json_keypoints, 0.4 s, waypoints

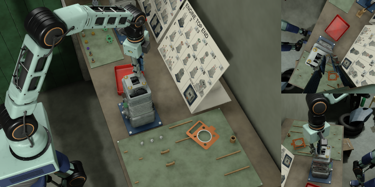R 499 172 254, 1 0 -100, 71 70 0, 21. Base. Camera 258 -830 1469, 14 58 -80, 95 -31 -7
{"arm": {"points": [498.0, 171.6, 373.7, 484.0, 157.1, 253.6, 513.3, 186.1, 253.8]}, "base": [0.0, 0.0, 0.000]}

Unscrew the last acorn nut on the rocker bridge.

{"arm": {"points": [498.8, 173.4, 373.6, 479.0, 177.0, 253.5, 519.5, 168.9, 253.7]}, "base": [0.6, -0.1, 0.000]}
